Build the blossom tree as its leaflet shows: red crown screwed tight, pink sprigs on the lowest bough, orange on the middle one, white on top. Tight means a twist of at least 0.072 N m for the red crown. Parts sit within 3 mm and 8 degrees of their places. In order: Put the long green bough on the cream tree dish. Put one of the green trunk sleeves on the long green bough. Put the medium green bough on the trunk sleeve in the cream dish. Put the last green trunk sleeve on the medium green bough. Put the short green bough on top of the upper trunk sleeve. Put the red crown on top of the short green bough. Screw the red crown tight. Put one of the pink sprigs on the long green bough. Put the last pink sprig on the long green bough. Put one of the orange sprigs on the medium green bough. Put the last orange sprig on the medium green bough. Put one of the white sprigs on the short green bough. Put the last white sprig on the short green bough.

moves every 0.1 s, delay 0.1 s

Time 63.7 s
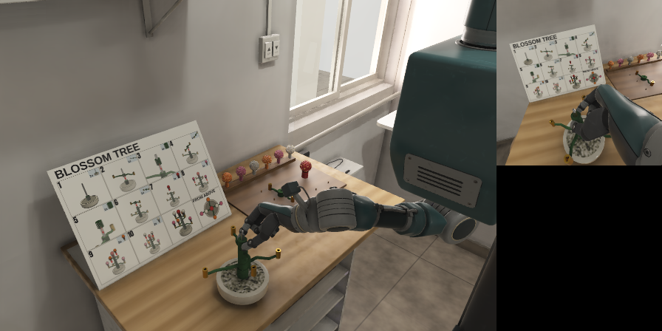C530 R500639409432569478469500595007t515530624i516561626m507544566r490541559l478540554e615631423

hold
R500501499t500504499i500495498
Rt500501500i500498500
Rt500499500i500501500
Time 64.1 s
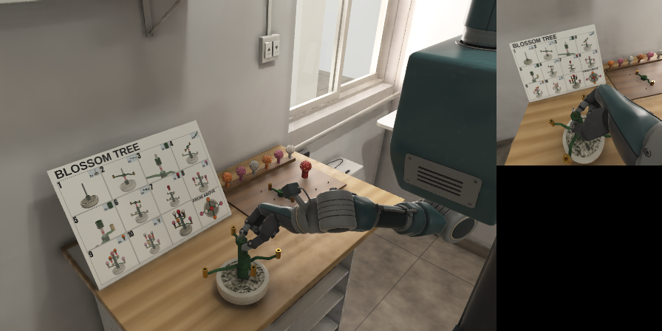C530 R500640409432569478469500595008t516529624i515561626m507544566r490541559l478540554e615631424

Rt500499500i500502500
Rt500498500i500502500
Rt500498500i500503500
Rt500495500i500507500m500500501r500500501l500500501
Rt500494500i500509500m500499503r500500502l500499502
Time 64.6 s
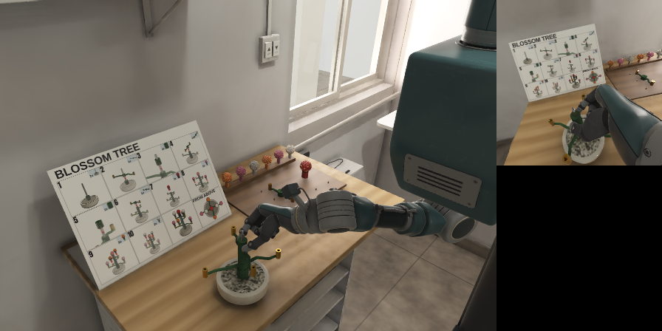C530 R500640409432570478469500595012t516527624i516563626m507544566r490541559l478540554e615631424

Rt500496500m500498504r500500503l501498503
Rt500499500i500503499m499500506r500501503l501499503
R500499499r500500502l501499502
R501492500m500501503r500500502l500500502
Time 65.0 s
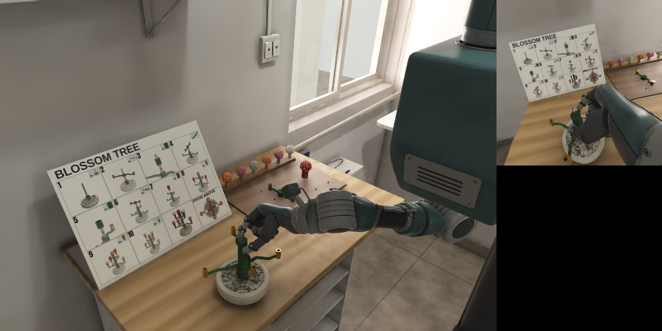C530 R500640409432570478469500595020t515522624i516572626m506542571r490541562l479539557e615631424

R504484501i499500500r500500502
R514478507500501500500r500500502
R524479516500503500500r500499501l500501501e516498509
R526489531500507500500r500499501e521497514
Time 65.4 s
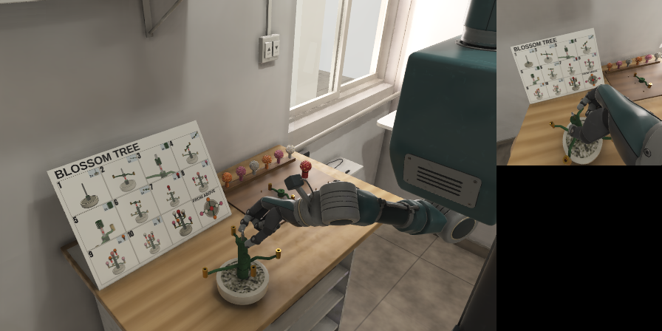C530 R503634410432569478469500595020t515522624i515572625m506543574r490541565l478539559e616631424

R523501544500511499500e522496515
R519510550500513498500e521496514
R517514550500513498500e519495514
R515517550501512499500e518495515
